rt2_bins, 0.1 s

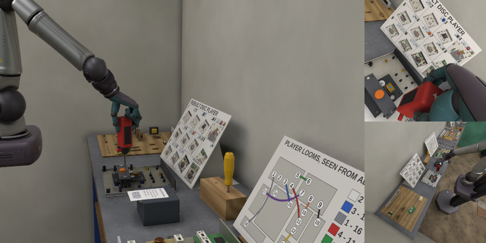R 442 -51 1050, 0 0 -100, 94 34 0, 36, tips 14 20 124, 23 70 125, 5 71 125, -10 44 56, -22 41 51. Base. Camera 254 -1436 1368, 27 94 -21, 96 -27 1

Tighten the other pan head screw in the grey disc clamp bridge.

0 128 128 128 128 128 128 201 128 128 128 128 128 128 128 128 128 128 128 128 128 128 128 128 128 128
